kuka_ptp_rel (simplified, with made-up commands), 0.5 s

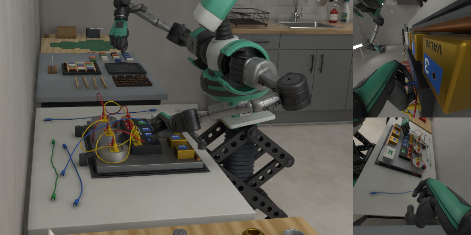R joints 103 84 -65 102 118 -101 -40, 398 -372 266, -13 -16 -98, 36 91 -20, 12, tips 18 28 107, 18 66 108, 6 44 75, -10 40 66, -21 39 60. L joints 103 105 -116 126 151 -40 -152, 403 247 72, 73 -35 -58, 35 93 -13, 0, tips 13 -37 105, 18 -57 109, 7 -45 63, -10 -43 56, -22 -41 51. Torso joints 195. Base. Camera 766 1971 680, -24 -93 -29, -97 24 4

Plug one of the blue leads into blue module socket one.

R: PTP_REL {A1 -0.04, A2 0.34, A3 0.00, A4 0.16, A5 0.13, A6 0.06, A7 -0.17}
R: GRIP(12.4)
L: PTP_REL {A1 -0.10, A2 1.33, A3 1.97, A4 1.33, A5 -1.12, A6 -0.49, A7 1.99}
L: GRIP(0.3)
L: SET_thumb({thumb_x -9.2, thumb_y 24.5, thumb_z 17.9})
L: SET_index({index_x -6.2, index_y -27.4, index_z 22.6})
